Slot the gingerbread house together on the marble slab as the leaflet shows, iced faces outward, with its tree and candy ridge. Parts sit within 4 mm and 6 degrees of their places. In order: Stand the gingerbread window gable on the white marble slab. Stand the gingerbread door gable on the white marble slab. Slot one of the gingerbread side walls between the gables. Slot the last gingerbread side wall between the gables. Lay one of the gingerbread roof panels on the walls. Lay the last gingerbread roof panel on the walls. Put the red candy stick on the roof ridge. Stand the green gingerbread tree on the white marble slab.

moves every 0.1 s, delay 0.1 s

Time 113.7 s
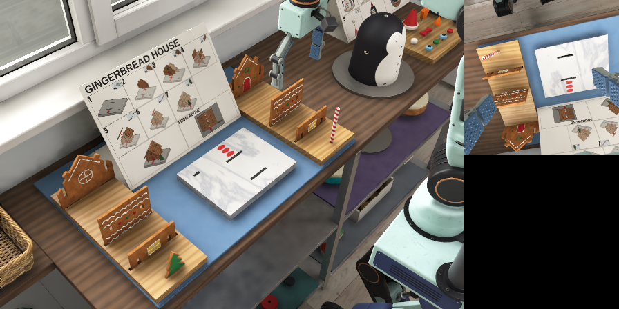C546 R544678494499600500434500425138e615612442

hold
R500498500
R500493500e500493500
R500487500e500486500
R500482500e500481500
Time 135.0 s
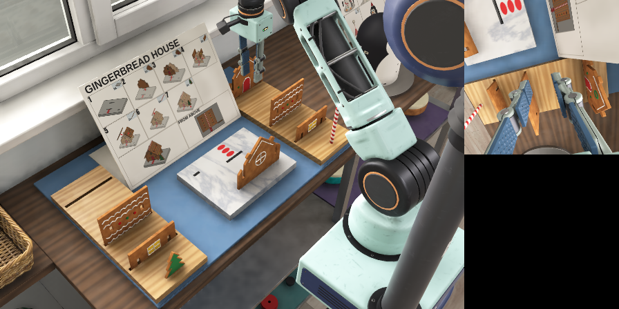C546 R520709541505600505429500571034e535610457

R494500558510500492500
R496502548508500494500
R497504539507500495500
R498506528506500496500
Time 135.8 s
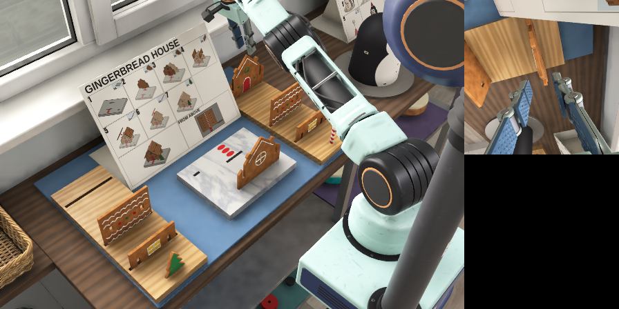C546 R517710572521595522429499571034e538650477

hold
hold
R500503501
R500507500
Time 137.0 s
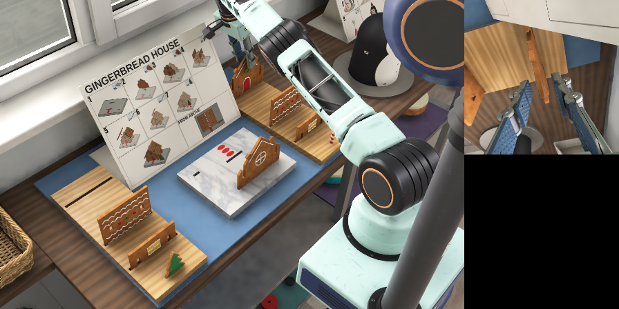C546 R517723573521595523429499570034e535651476

R500500500
R500500500500500501466
R500500500
R500500500500500500500
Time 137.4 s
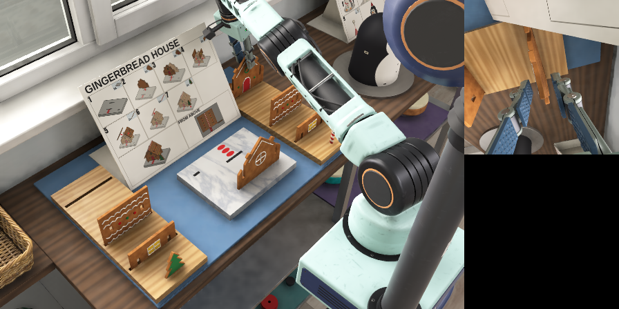C546 R517723573520595523429498570023e535650475

R500500500
hold
hold
hold
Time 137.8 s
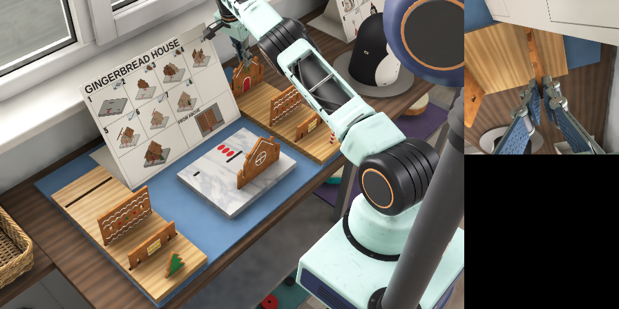C546 R517723573520595523429499570006e535650475

hold
R500497501
R501493501
R503487502
R505480501
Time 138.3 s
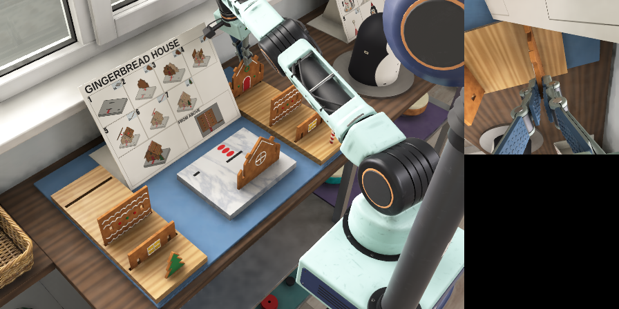C546 R517722573521595523429499570006e536650476

R510475497500499500500
R514473491500498500500
R517473483498495499500
R516475477496490499500
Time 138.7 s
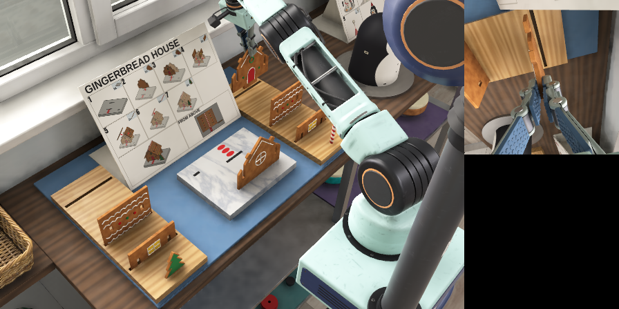C546 R521713572520595523428498569006e535638473

R511479473493481498500
R504481471491473498500
R498483471489467498500
R494484471487463498500
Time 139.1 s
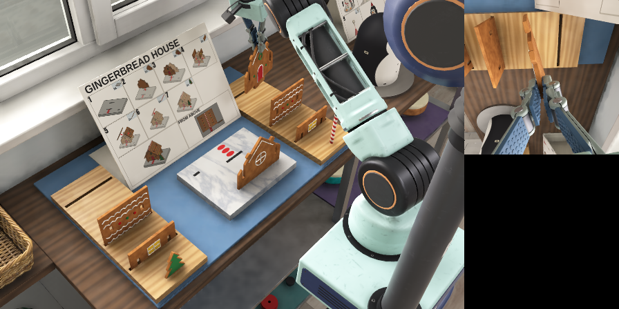C546 R526703561516597520412505547006e536618463

R492485471487460499500
R491487471489460501500
R492491470490460502500
R492496470490460502500
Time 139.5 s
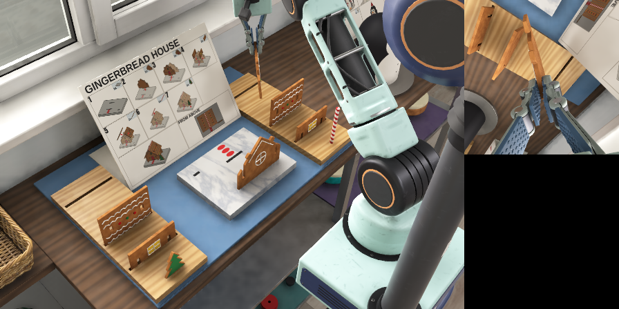C546 R523697549508599511401510490006e541607459

R491503471491460503500
R491508471492459504500
R492512471494459505500
R492513471495460506500
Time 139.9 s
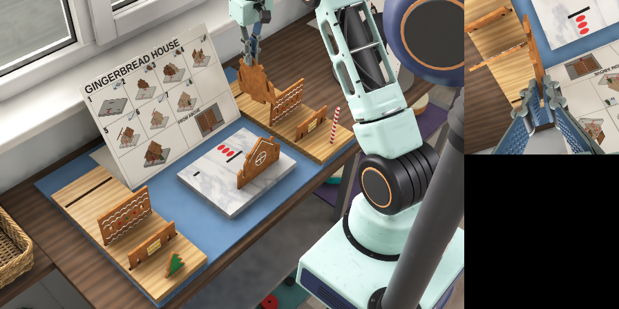C546 R519698536501600502424502434006e548601456

R492514471495459507500e511493498
R492514471496459508500e511495499
R491514471497460509500e514496501
R492513471498461509500
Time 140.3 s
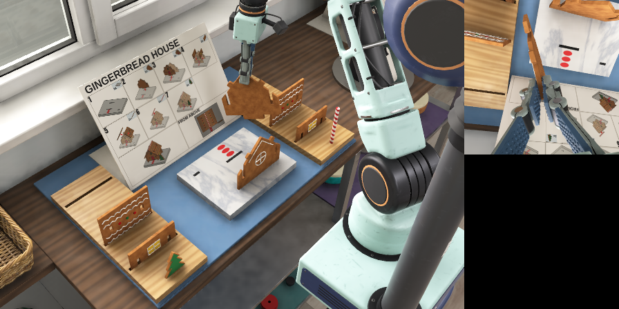C546 R516704523492599493476492403006e553597455

R492514470499460510500
R492514471499460511500
R493515473500463511500
R494515476501468510500
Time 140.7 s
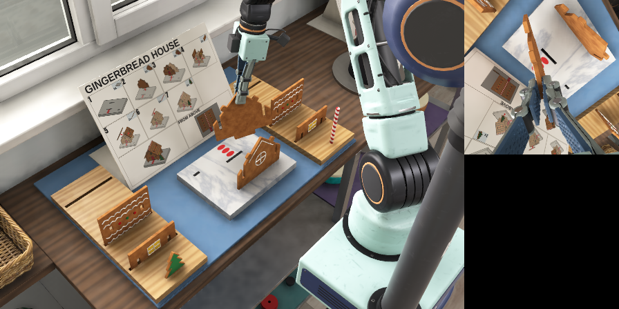C546 R512710511484598485536492407006e560596456

R495514481501475509500
R496513487500483506500
R498510494500491503500
R499507497
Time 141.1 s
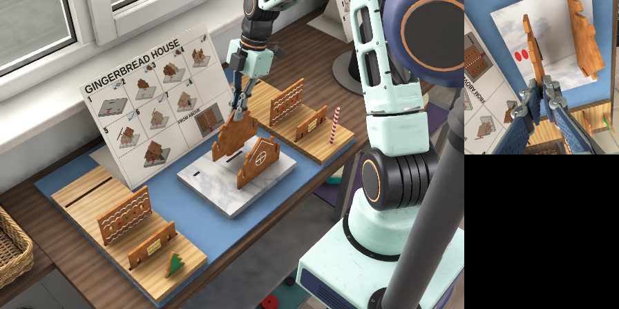C546 R510716502479596480568499427006e564598458

R501503499
R501501500500500500500
hold
hold
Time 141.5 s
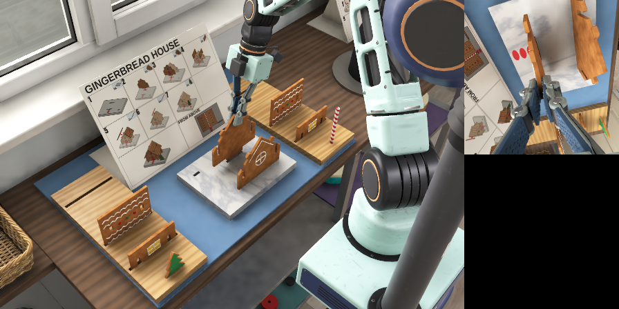C546 R510718502479595479571500429006e565598459

R500500500
R500501500
R500503499
R500506499
R500508500
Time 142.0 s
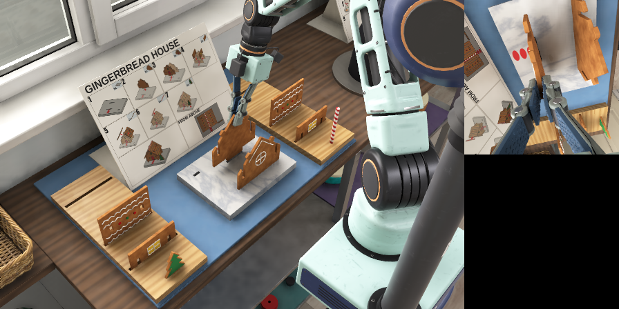C546 R510719502479595479571500429006e564599460

R500509500
R500508500
R500506500
R500503500
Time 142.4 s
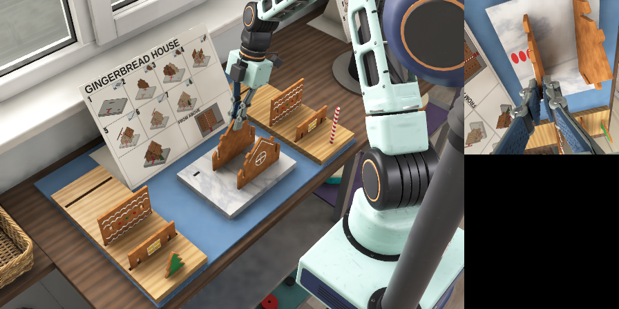C546 R510723502479595479571500429006e564600461

hold
R500501500
hold
R500501500500500500528
hold
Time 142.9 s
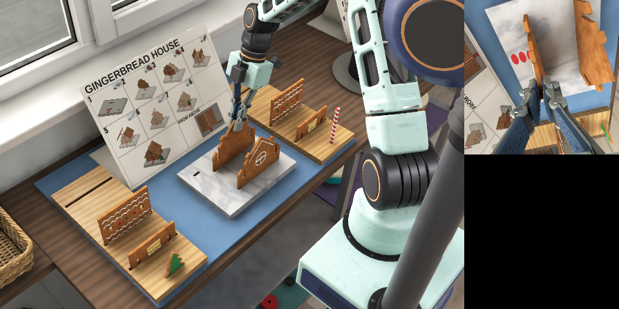C546 R510723502479595479571500429006e564601462

hold
hold
hold
R500500500
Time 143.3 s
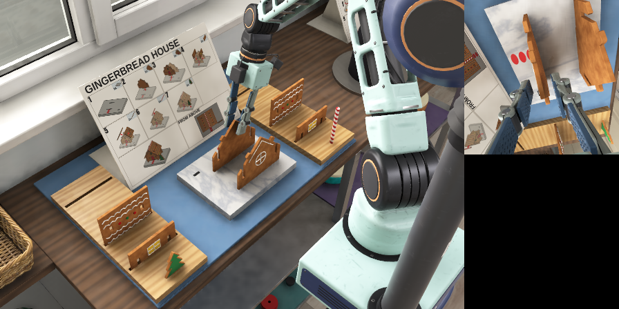C546 R510724502479595479571500429034e564601462

R500499500
R500496500
R500491500
R500484499
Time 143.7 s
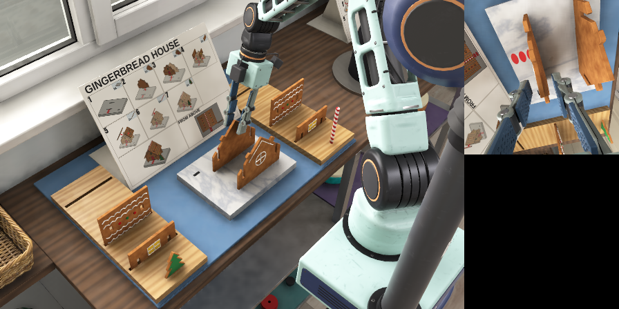C546 R510723502479595479571500429034e564600461

R498479497
R493478490501500499500
R487482480502500498500
R480490468502500497500
